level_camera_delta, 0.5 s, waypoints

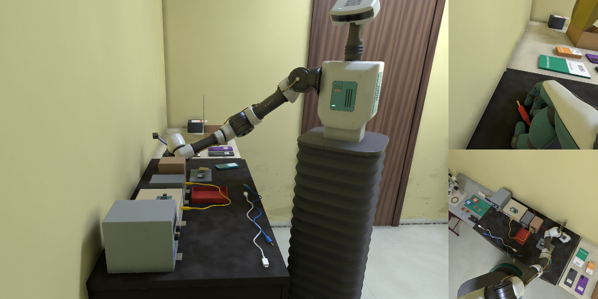R -311 541 1428, -48 88 4, 9 0 100, 20, tips 17 23 107, 17 72 108, 7 43 74, -10 41 66, -21 39 60. Base. Camera 538, 0 30 96, 100 -1 0

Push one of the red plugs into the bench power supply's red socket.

R500502501500500500493t500505500i500495500m500500500r500500499l500500500 B500500500
